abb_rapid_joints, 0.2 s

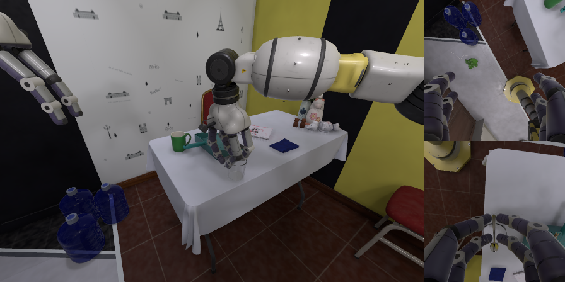R joints 119 21 -99 88 -73 96 -148, 727 -134 117, 8 -13 -99, 83 55 0, 10, tips 29 -18 233, 29 18 232, -29 18 232, -29 -17 232. L joints 152 42 -124 84 129 -105 121, 647 446 345, 0 0 -100, -6 -100 0, 202, tips 29 117 235, 29 -117 235, -29 -117 235, -29 117 235. Torso joints 345. Camera 185 -9 484, 88 -8 -47, -9 -100 0
T_ROB_R: MoveAbsJ [119.2,21.1,-98.9,88.4,-73.3,96.5,-148.3], vmax, fine, tool0;
T_ROB_R: g_MoveTo 9.9;
T_ROB_R: Set_thumb [29.5,-17.9,232.8];
T_ROB_R: Set_index [29.5,17.6,231.9];
T_ROB_R: Set_middle [-29.5,17.6,231.9];
T_ROB_R: Set_ring [-29.5,-17.4,231.9];
T_ROB_L: MoveAbsJ [151.7,42.2,-123.7,84.0,129.1,-104.6,120.7], vmax, fine, tool0;
T_ROB_L: g_MoveTo 201.7;
T_ROB_L: Set_thumb [29.5,116.8,234.6];
T_ROB_L: Set_index [29.5,-116.7,234.6];
T_ROB_L: Set_middle [-29.5,-116.7,234.6];
T_ROB_L: Set_ring [-29.5,116.8,234.5];
Set_torso [344.6];

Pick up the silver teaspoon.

T_ROB_R: MoveAbsJ [118.7,21.3,-99.0,88.9,-73.7,96.0,-148.0], vmax, fine, tool0;
T_ROB_R: g_MoveTo 16.4;
T_ROB_R: Set_thumb [29.5,-21.6,234.6];
T_ROB_R: Set_index [29.5,22.1,234.7];
T_ROB_R: Set_middle [-29.5,22.2,234.7];
T_ROB_R: Set_ring [-29.5,-22.0,234.7];
T_ROB_L: MoveAbsJ [151.7,42.1,-123.7,84.0,129.1,-104.6,120.7], vmax, fine, tool0;
